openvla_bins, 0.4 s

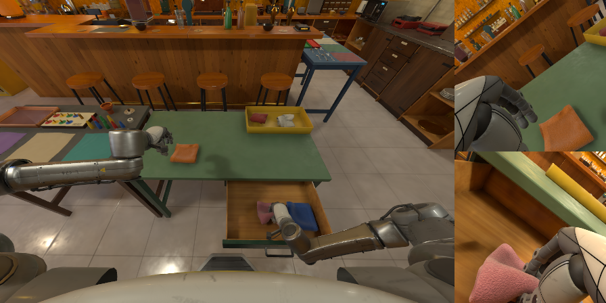R 232 323 782, 0 51 86, 1 -86 51, 12, tips 15 32 135, 25 60 135, 6 61 135, -11 57 132. L -254 -19 645, 1 49 87, -1 87 -49, 42, tips 14 -22 134, 25 -79 135, 7 -80 135, -11 -80 131. Base. Head 0 50. Camera 1516, 0 -64 -77

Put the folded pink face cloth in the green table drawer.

128 130 129 124 127 129 3 126 114 133 129 139 131 128 135 130 128 136 128 128 128 128 128 128 128 103 128 128 128 128 128 128 128 128 128 128 128 128 128 128 128 128 128
